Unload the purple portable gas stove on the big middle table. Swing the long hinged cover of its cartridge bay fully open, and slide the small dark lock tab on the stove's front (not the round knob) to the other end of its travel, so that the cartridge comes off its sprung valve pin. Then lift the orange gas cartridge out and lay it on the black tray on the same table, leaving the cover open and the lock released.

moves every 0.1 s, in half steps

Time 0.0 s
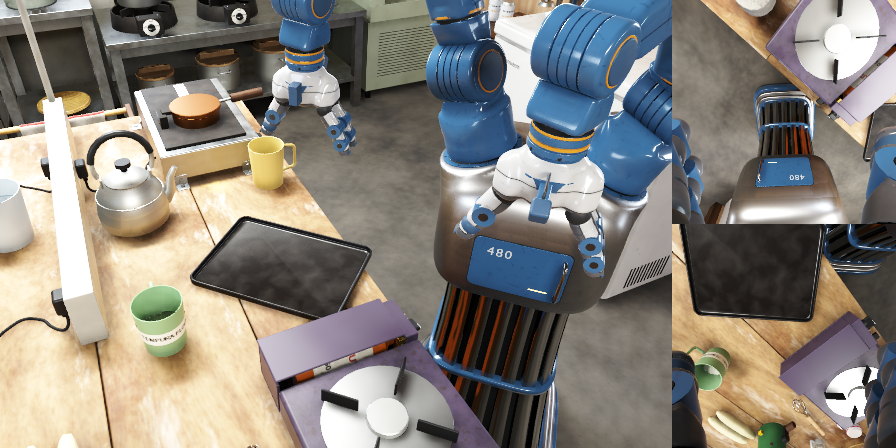C538 R485613458500600500594500465115t500428616i515570617m485570617e531526511 L553601373500600500406500535115t500572616i515429617m485429617e610541426

hold
R502508498502510498500t500505500i500494500m500494500 L499510508504490500500
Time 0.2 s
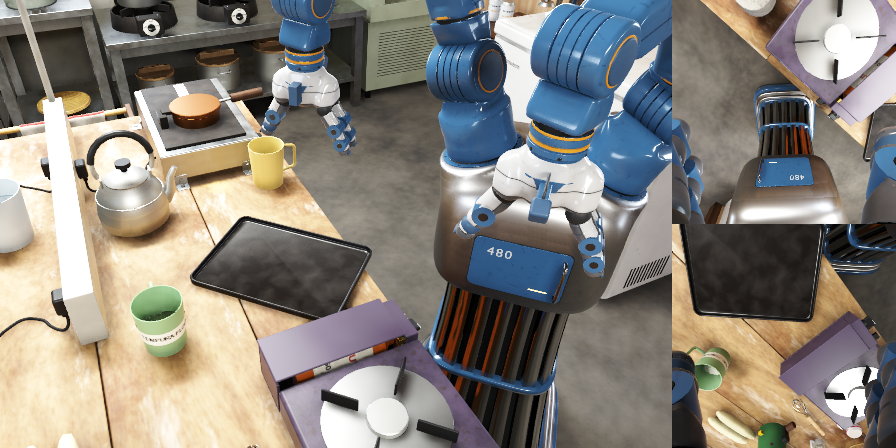C538 R486614458500600500593500464115t500428616i515570617m485570617e531526511 L553601374500600500406500534115t500572616i515429617m485429617e610541426

R503524492505526492500t500511500i500488500m500488500 L498526522510474499500
R503540486509544487500t500511500i500489500m500489500 L495544535518460498500
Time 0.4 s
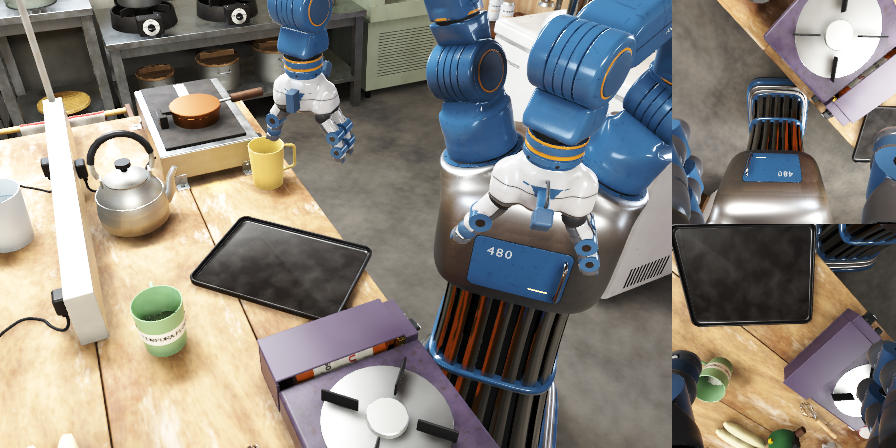C538 R486617457504600502588497453105t500435617i515562618m485562618e529526509 L553605377500600505403499523115t500572616i515429617m485429617e609541426

R503552484513558483500t500510499i500490499m500490499 L492558545524446500500
R504558482514566481500t500510499i500490499m500490499 L492566551526440500500
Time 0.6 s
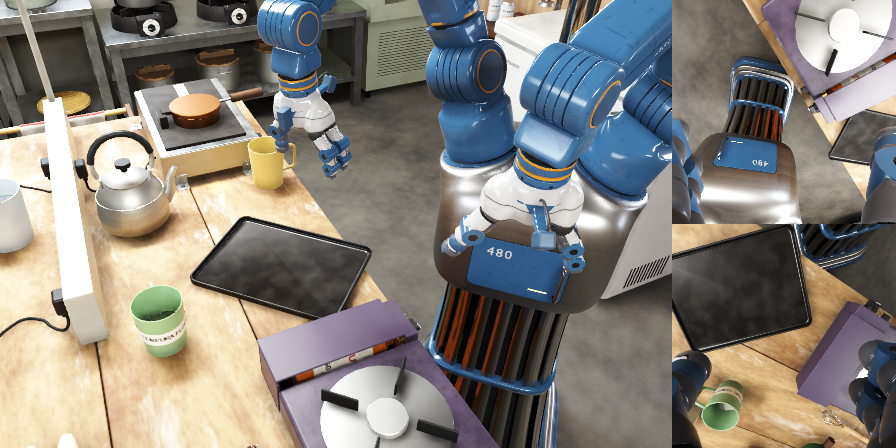C538 R486623455512599506574495433093t500441616i515557618m485557618e524528504 L552612382498599515400498501115t500572616i515429617m485429617e609542425

R506560481514566481500t500511500i500489500m500489500 L494566553526438498500
R506560481512566481500t500511500i500488500m500488500 L495564555526438498500
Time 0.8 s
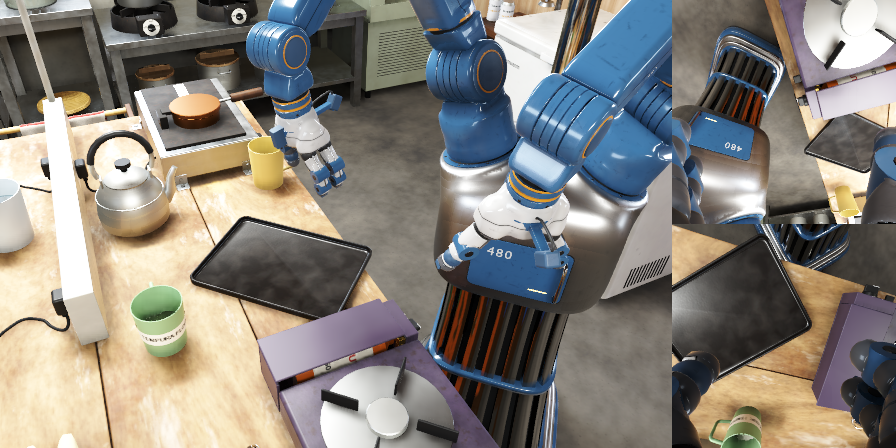C538 R487630453521598507555494417081t500447616i515551617m485551617e518531498 L551619387495597523403500477115t500572616i515429617m485429617e608542425

R506560481512566481500t500502500i500498500m500498500 L495564555528438500500
R506562481510568479500t500510500i500492500m500492500 L494568553526438502500
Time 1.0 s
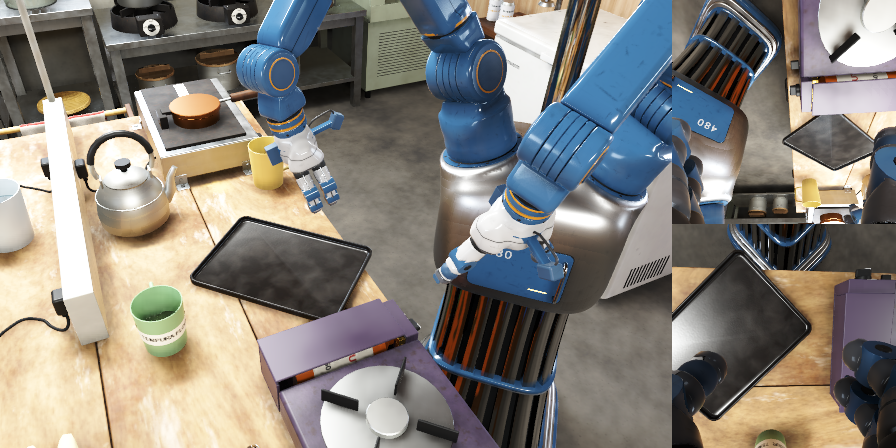C538 R488637450530595505531495405075t500450616i515548618m485548618e513535493 L550626393488594531411504455115t500572616i515429617m485429617e608542424

R506564481506568479500t500504500i500496500m500496500 L494570551524438504500
R506568481502566480500t500504500 L495570555525438508500e508500495
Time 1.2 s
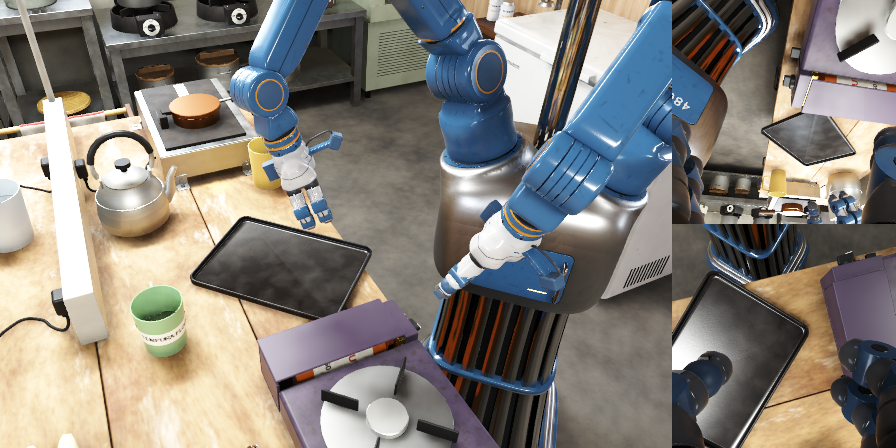C538 R488644448538593498506496400068t500454616i515544618m485544618e508539489 L550634399479591536423507436115t500572616i515429617m485429617e609543424

R507572483498566478500t500507499i500494499m500494499 L493574557523438512500e508500495
R507574483494566478500t500501500i500499500m500499500 L493578555519438514500
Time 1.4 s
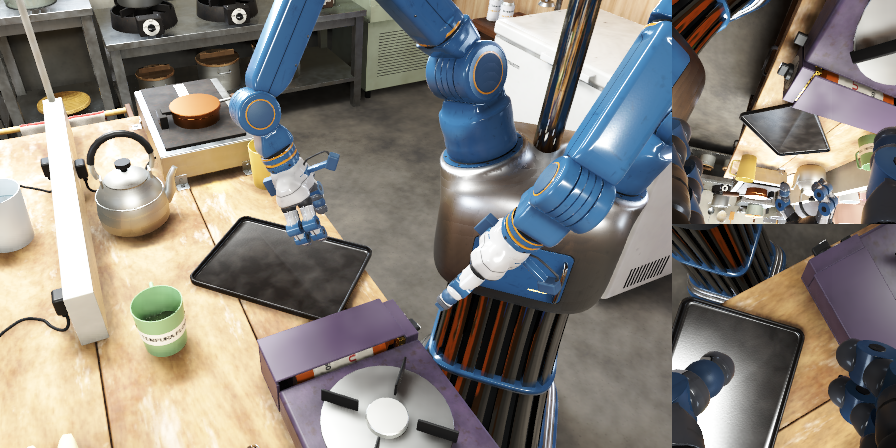C538 R489652446544589487480496402063t500457616i515542617m485542617e503543487 L549643405466587537440510420115t500572616i515429617m485429617e609543423

R507576483490566479500 L494580553518438519500
R505562486491556485500i500502500m500502500 L498566542513450517500e544524448
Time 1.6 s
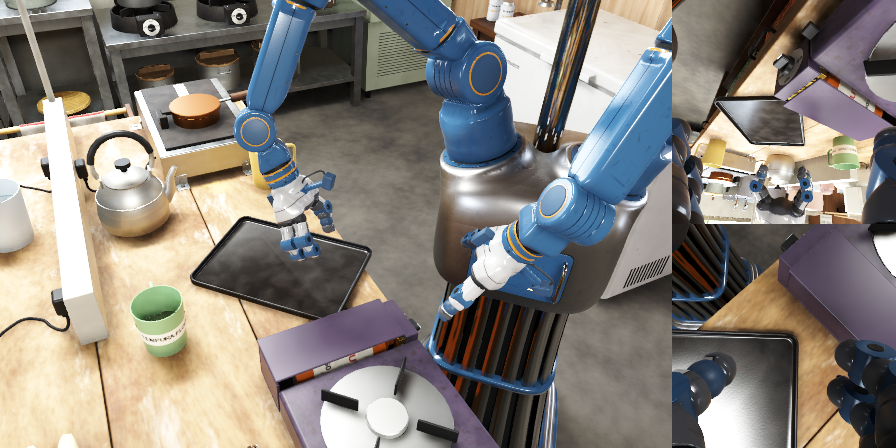C538 R489660445546585474457495410064t500456616i515542617m485542617e498548487 L548652411453582533459513410115t500572616i515429617m485429617e612544420

R503540492493536491500 L500542528507466511500e542526452
R503528494493524493500 L500528520503478510500
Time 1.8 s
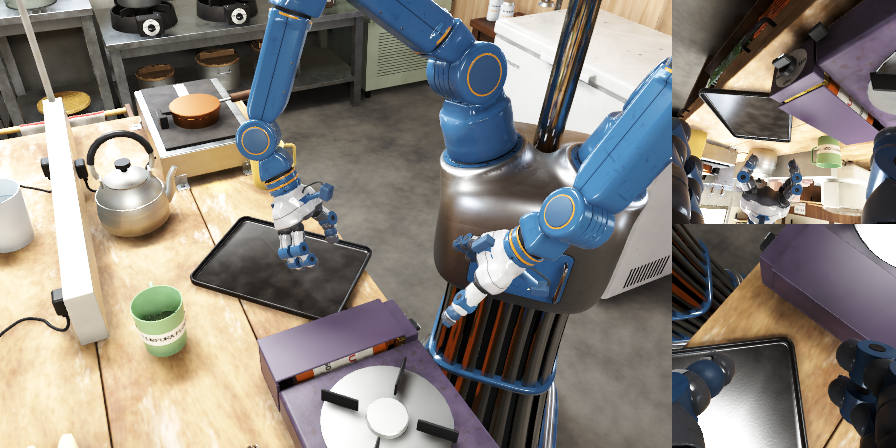C538 R490664443545583467447495415065t500456616i515543617m485543617e495552488 L548655413446579529469513406115t500572616i515429617m485429617e617547414

R504524496494522495500 L500526518503482510500
R502524496496520494500 L498528518505482508500
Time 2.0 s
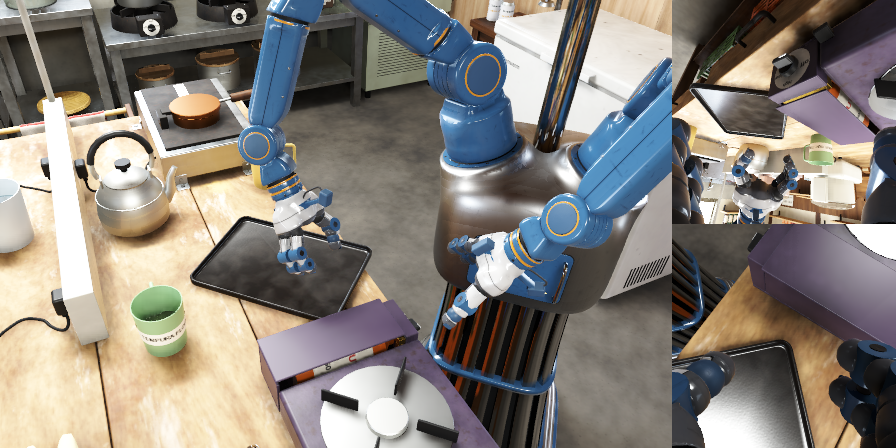C538 R490667443544581461440494420065t500455616i515544617m485544617e493554489 L548658415442577526475514404115t500572616i515429617m485429617e621551409

R501524494496520494500 L500532520504480506500
R503526494496522494500 L502534524504482506500
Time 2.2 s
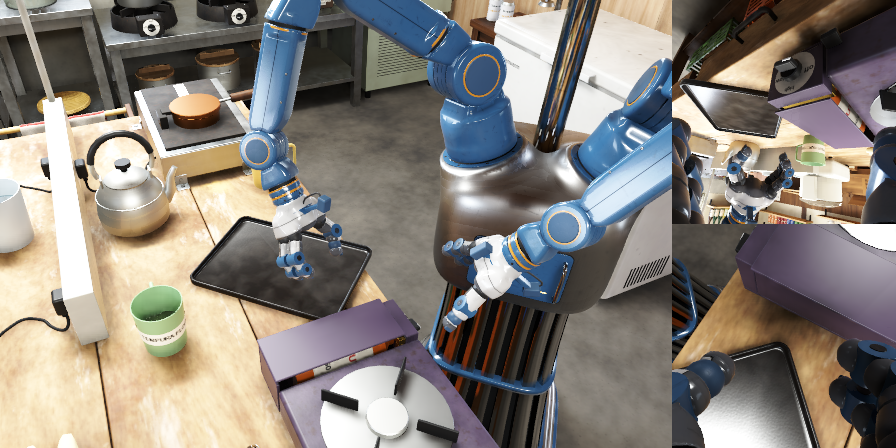C538 R490670442543579457434495425066t500455616i515544617m485544617e491556490 L548662418439576523482515403115t500572616i515429617m485429617e627558402

R506524496496522494500 L502528522505482508500
R503524494496520494500 L501518512503480510500
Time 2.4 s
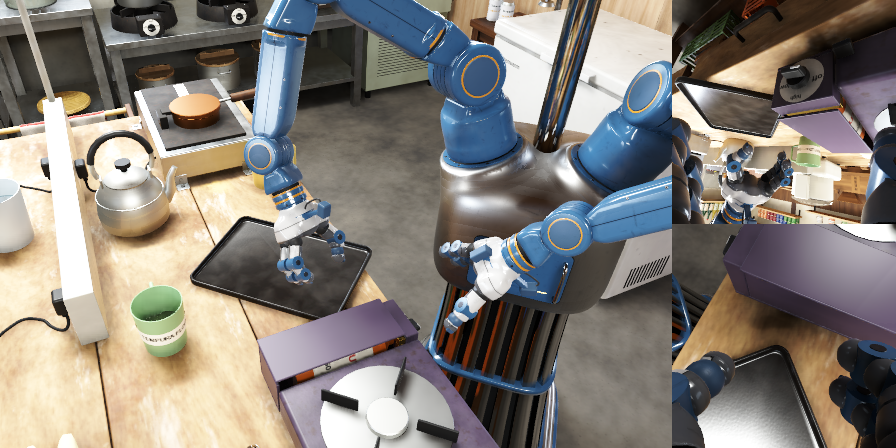C538 R491672442541578452428495431066t500455616i515544617m485544617e489559491 L548665420435573520488516402115t500572616i515429617m485429617e642578391

R501524494496520494500 L497516506501478510500
R500526496495522492500 L493522515503478510500
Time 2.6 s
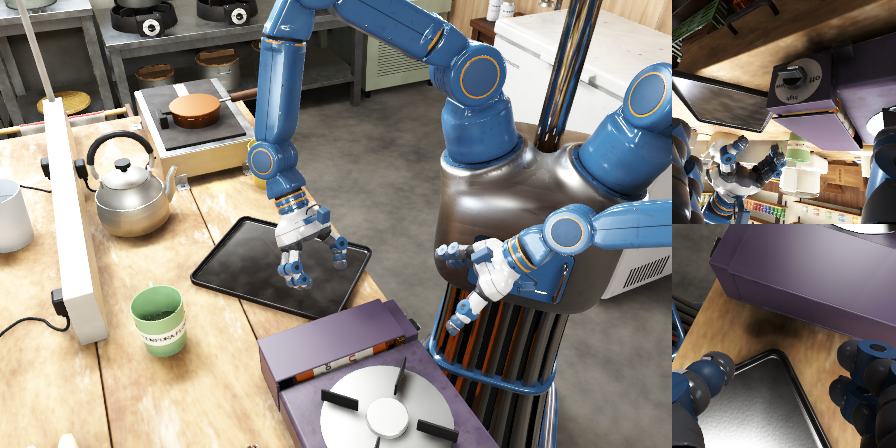C538 R491675441538576448422496437066t500455616i515544617m485544617e487561493 L548667421432571515495516401115t500572616i515429617m485429617e650593388

R502526496495522492500 L496526518505480510500
R505524494496522494500 L500532520505476510500
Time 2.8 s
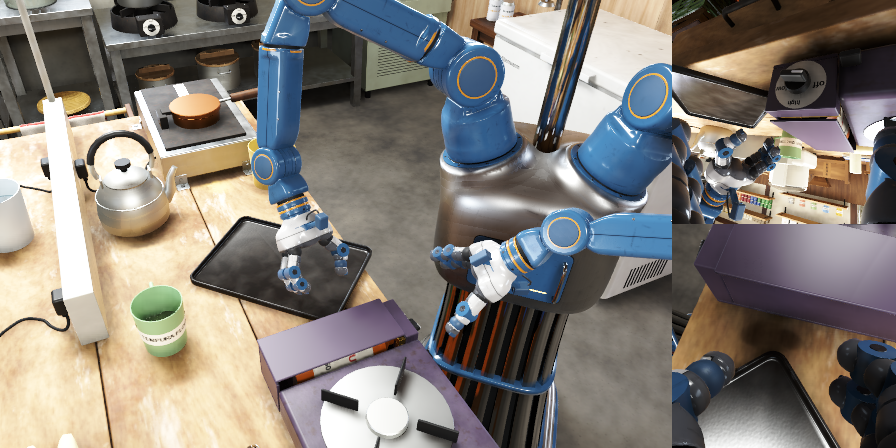C538 R491678440536574443417497444066t500455616i515544617m485544617e485565495 L547670423428569511502518402115t500572616i515429617m485429617e653606388

R503528494496524494500 L499550530505466514500
R502532496495526492500 L493564541508454517500
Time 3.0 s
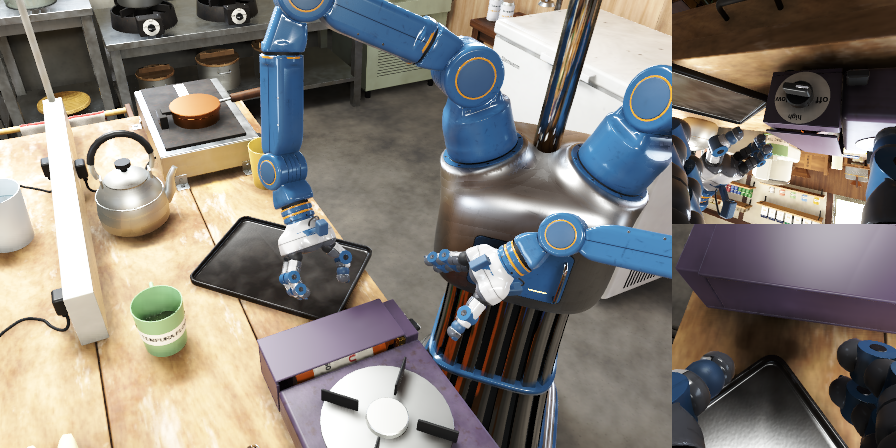C538 R491682439532572439412499452066t500455616i515544617m485544617e483568497 L547677426423564502515521403115t500572616i515429617m485429617e657624391

R502522498496520494500 L493560541510454517500
L495548537507462515500
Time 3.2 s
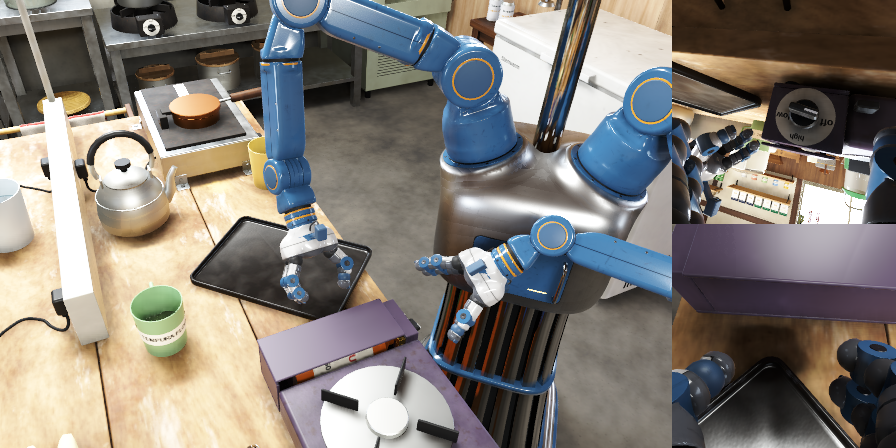C538 R491684439530571436409500458066t500455616i515544617m485544617e481572501 L546683431420560491530526408115t500572616i515429617m485429617e659646400

L498530524503476510500
hold
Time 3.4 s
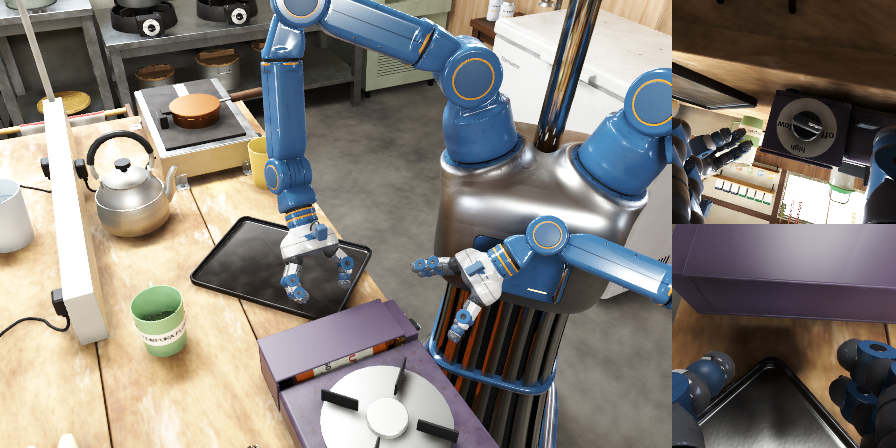C538 R492683439530571436409500458066t500455616i515544617m485544617e481573501 L546685433419557486536528411115t500572616i515429617m485429617e660656408

hold
hold
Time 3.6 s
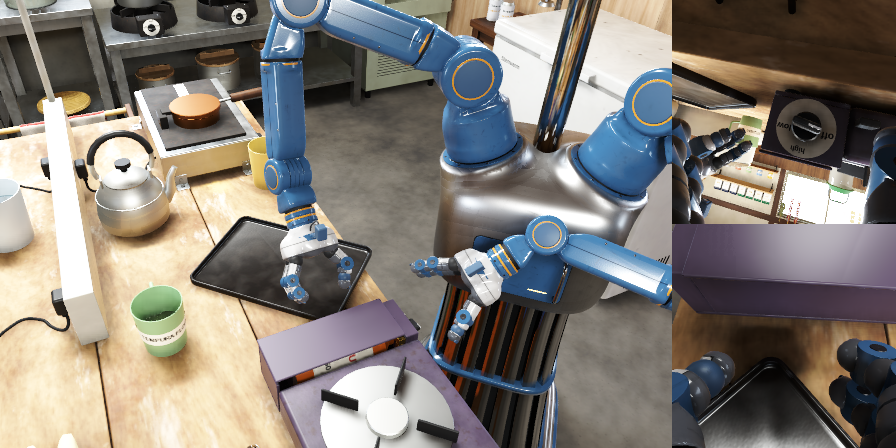C538 R491683439530571436409500458066t500455616i515544617m485544617e481573501 L546685433419557485536528411115t500572616i515429617m485429617e660657408

R500500500
hold
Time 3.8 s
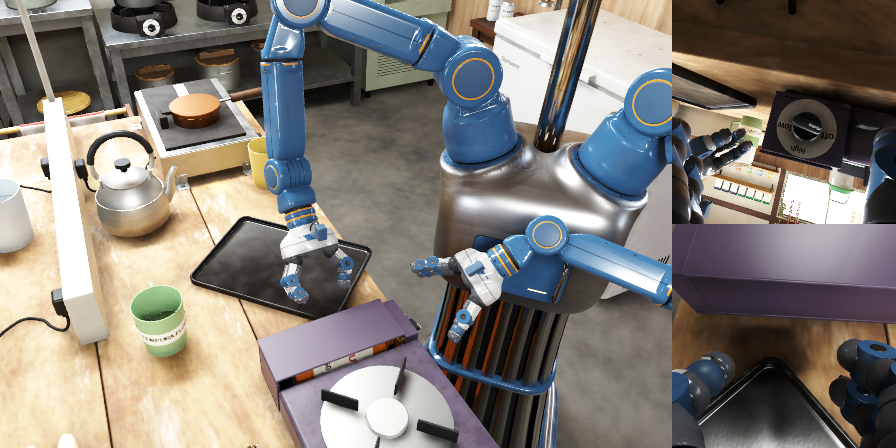C538 R491683439530571436409500458066t500455616i515544617m485544617e481573501 L546685433419557486536528411115t500572616i515429617m485429617e660657408

R502504496
R509512483
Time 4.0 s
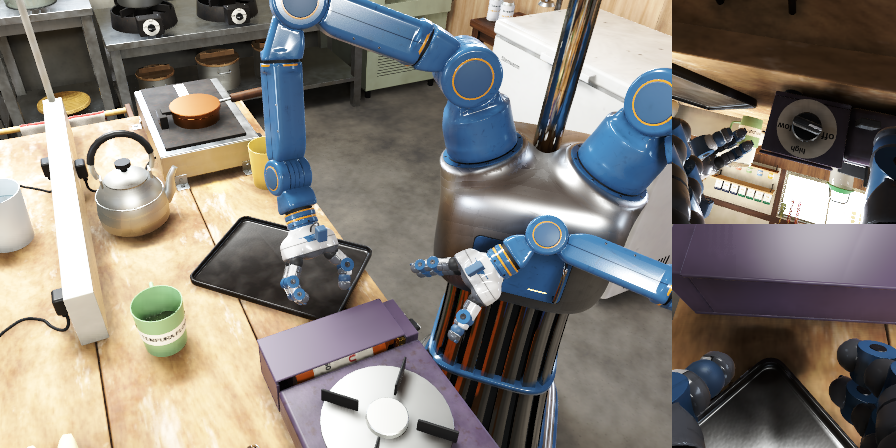C538 R492684438530571436409500457066t500455616i515544617m485544617e481573501 L546685433419557486536528411115t500572616i515429617m485429617e660657408

R516520473
R518524470
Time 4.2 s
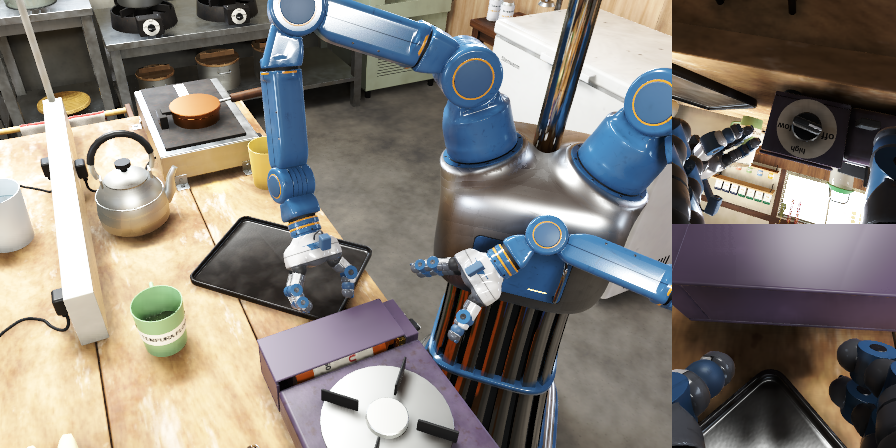C538 R494687435530571436410500457066t500455616i515544617m485544617e480576500 L546685433419557486536528411115t500572616i515429617m485429617e660657408

R516522471
R514514473
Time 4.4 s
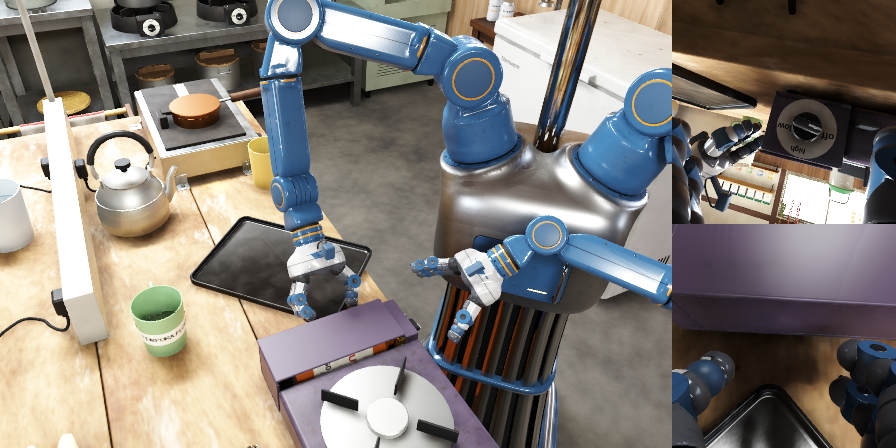C538 R495689432530571436410500457066t500455616i515544617m485544617e479579499 L546685433419557486536528411115t500572616i515429617m485429617e660657408

R514506475
R510500479
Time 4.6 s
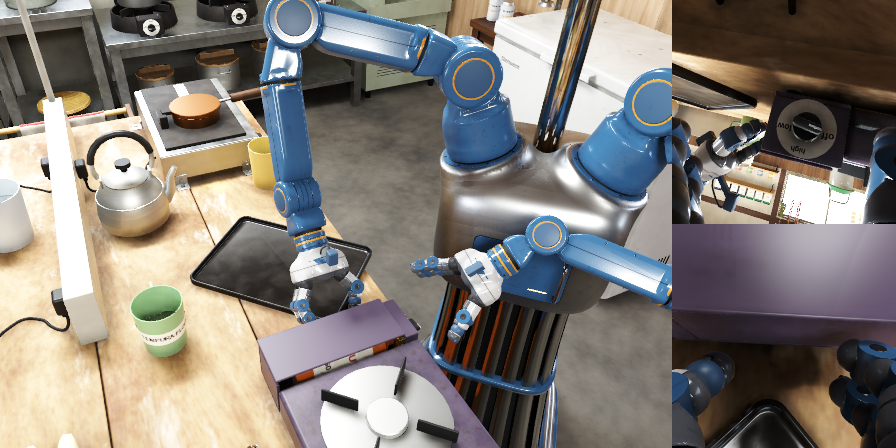C538 R497690429530571436409500457066t500455616i515544617m485544617e478581498 L546685433419557486536528411115t500572616i515429617m485429617e660657408

R509494483
R505488492
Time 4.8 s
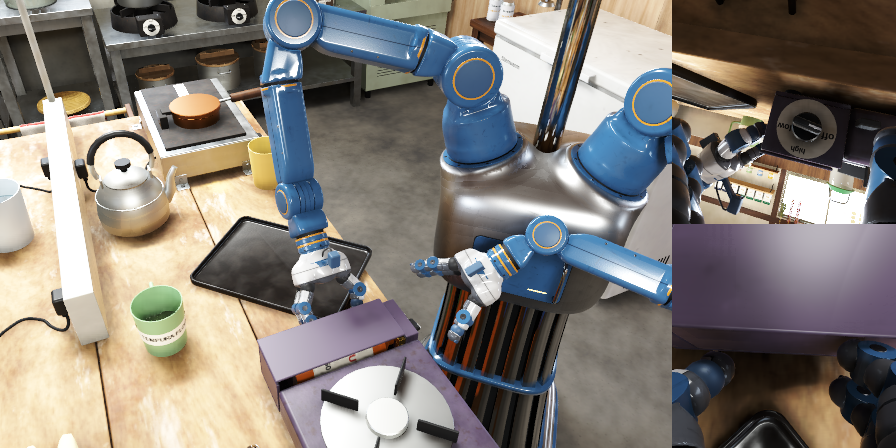C538 R497689428530571436409500458066t500455616i514544617m485544617e478581497 L546685433419557486536528411115t500572616i515429617m485429617e660657408

R502482496
R502480498
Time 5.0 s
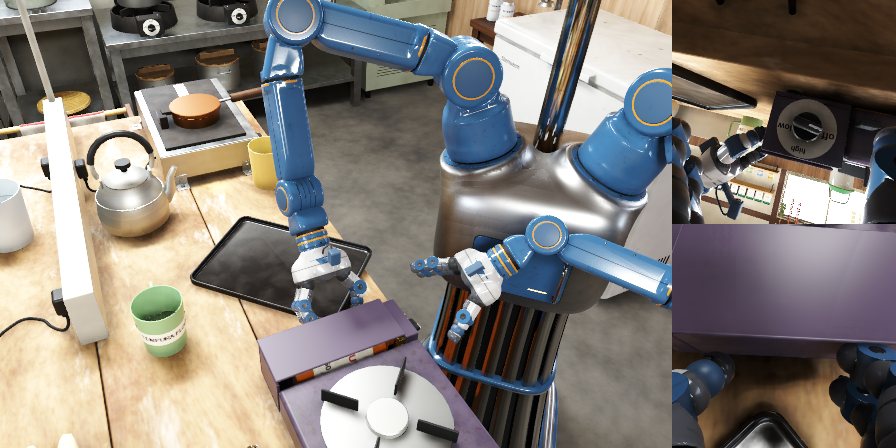C538 R497687427529571436409500458066t500455616i514544617m485544617e479580497 L546685433419557486536528411115t500572616i515429617m485429617e660657408

R504480498
R504476496i502500500
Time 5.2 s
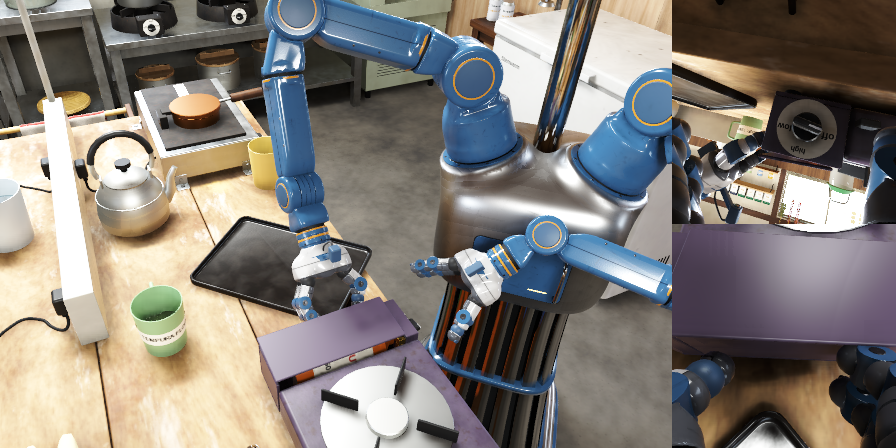C538 R498685427530571436409500458066t500455616i513544617m485544617e479578497 L546685433419557486536528411115t500572616i515429617m485429617e660657408

R503472494502500500500i503500500
R505468490504500502500
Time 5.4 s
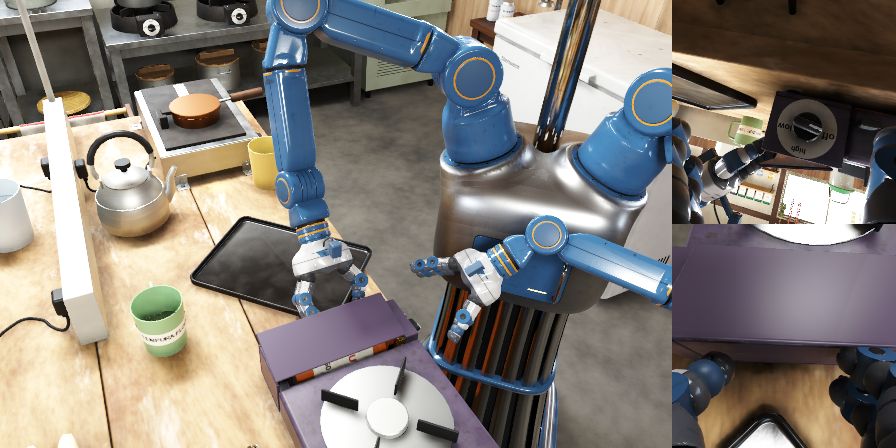C538 R498682427529572437409500458066t500455616i513544617m485544617e481575496 L546685433419557486536528411115t500572616i515429617m485429617e660657408

R507466487506498503500i504500500
R509460483506498503500i504499501
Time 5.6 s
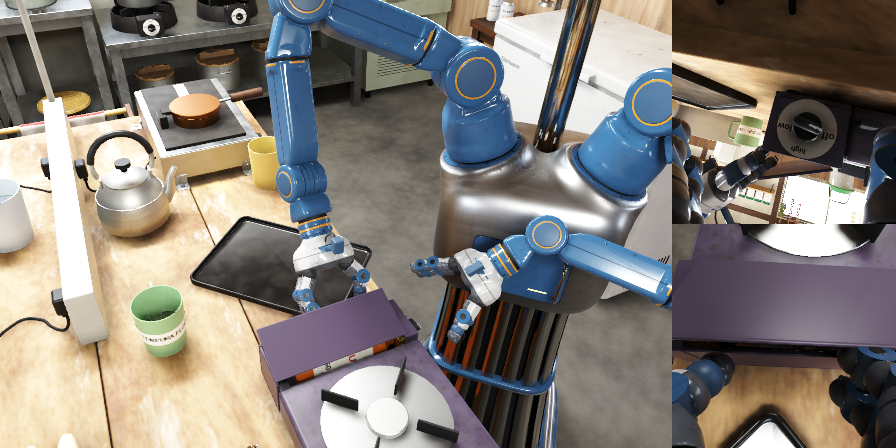C538 R498678425528574439409500458066t500455616i514544617m485544617e482570495 L546685433419557486536527411115t500572616i515429617m485429617e660657408

R510458479508498505500i505499501
R514460473515498507500
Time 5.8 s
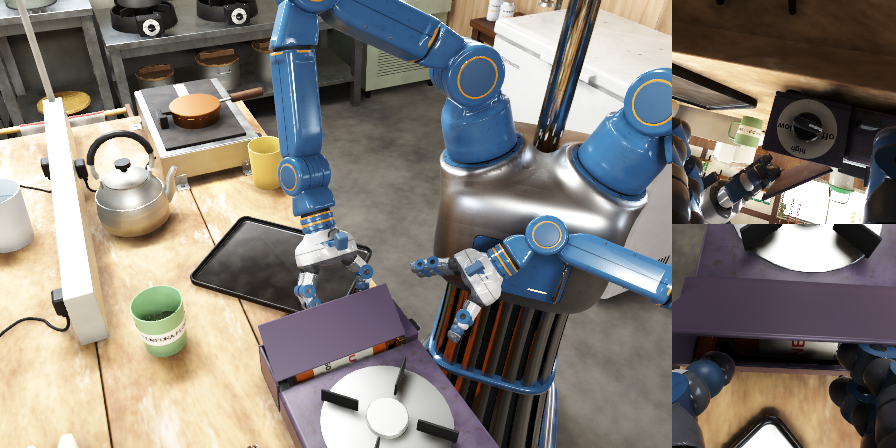C538 R499673423527576441409500458066t500455616i516544618m485544617e485565492 L546685433419557486536528411115t500572616i515429617m485429617e660657408

R515462469519500508500
R519462466521500508500
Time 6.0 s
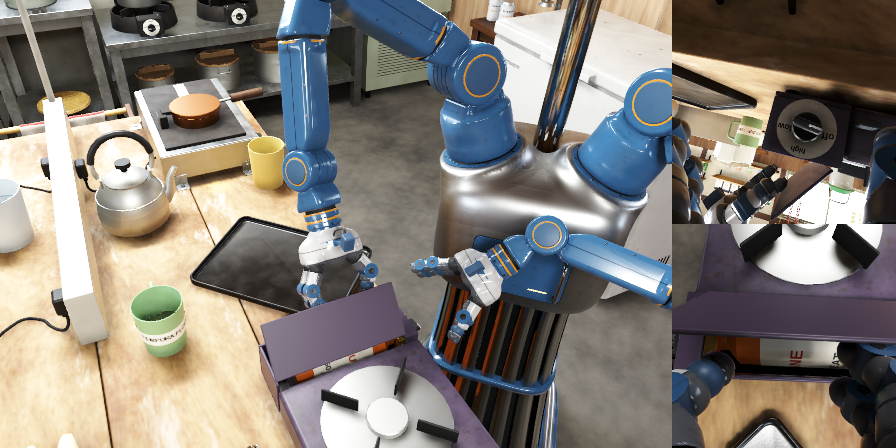C538 R501669419525581447409500458065t500455616i517543618m485544617e490558486 L546685433419557486536528411115t500572616i515429617m485429617e660657408

R519466464521500510500
R519470460523498512500i500500499
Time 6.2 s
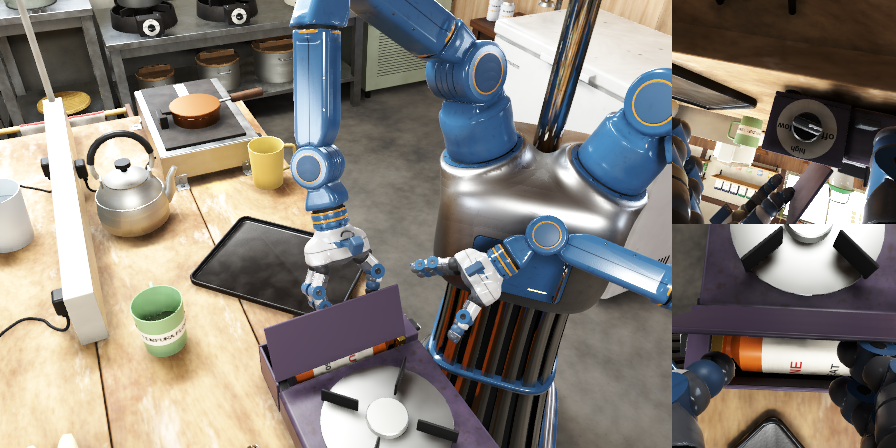C538 R503666415522586454409500458065t500455616i517543618m485544617e498552478 L546685433419557486536528411115t500572616i515429617m485429617e660657408

R519476460523500512500i499500499
R517480462521500510500
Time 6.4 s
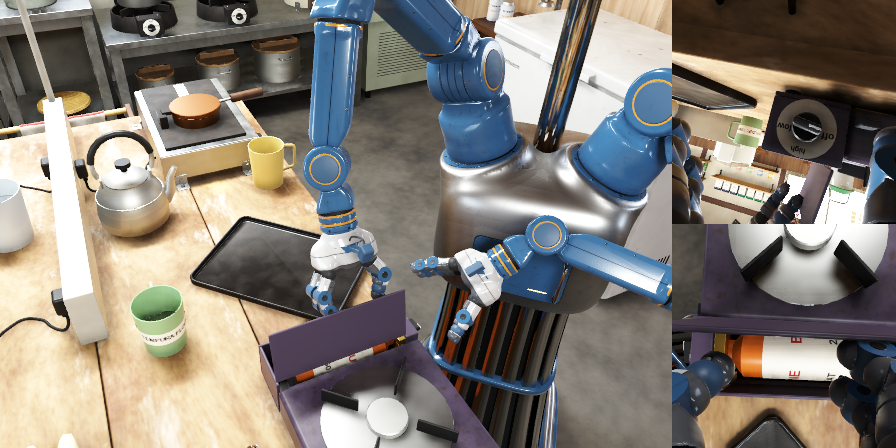C538 R505663411518590461409500458065t500455616i516543617m485544617e507547469 L546685433419557486536528411115t500572616i515429617m485429617e660657408

R515486469517500509500i499500500
R512492475510500505500
